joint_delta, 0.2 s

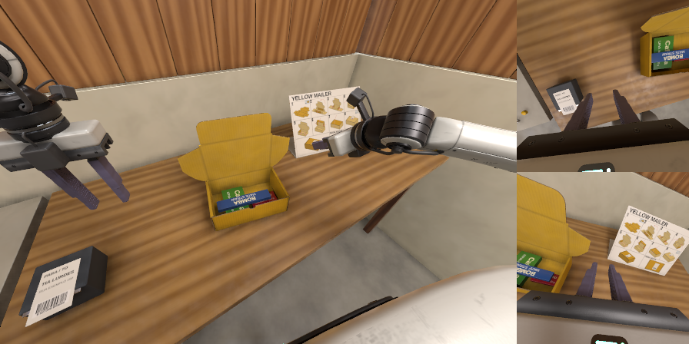R joints 73 86 -71 131 -133 62 -132, 520 -367 247, 78 -7 -62, 6 -98 18, 28. L joints 117 40 -107 94 -70 89 -129, 482 205 251, 0 0 -100, 0 -100 0, 49. Torso joints 376. Base. Head -19 43. Camera 150 -26 550, 69 -24 -68, -33 -94 0

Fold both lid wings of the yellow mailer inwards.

R500501501500502500499500 L499499500498501500499500 B500500467
